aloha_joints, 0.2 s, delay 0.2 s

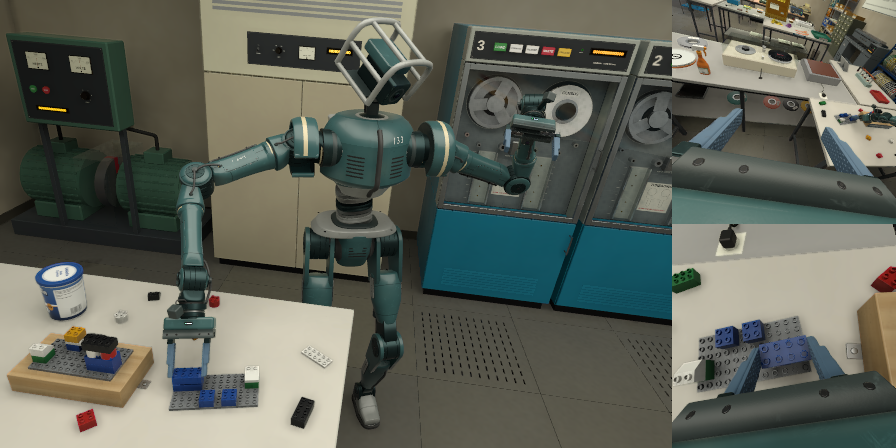R joints 55 70 -85 74 -110 22 21, 541 -521 49, 63 -5 -78, -8 -100 0, 62. L joints 3 68 63 129 -74 90 10, 328 358 513, 80 -42 -43, -45 -89 3, 110. Torso joints 454. Base. Camera 1333 -387 818, -87 20 -44, 19 98 7
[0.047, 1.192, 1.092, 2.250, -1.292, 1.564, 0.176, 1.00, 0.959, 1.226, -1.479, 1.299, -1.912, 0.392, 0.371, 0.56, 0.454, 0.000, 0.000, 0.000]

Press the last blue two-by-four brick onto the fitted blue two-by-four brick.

[0.048, 1.198, 1.089, 2.249, -1.291, 1.559, 0.179, 1.00, 0.952, 1.221, -1.476, 1.296, -1.919, 0.390, 0.377, 0.48, 0.453, 0.000, 0.000, 0.000]
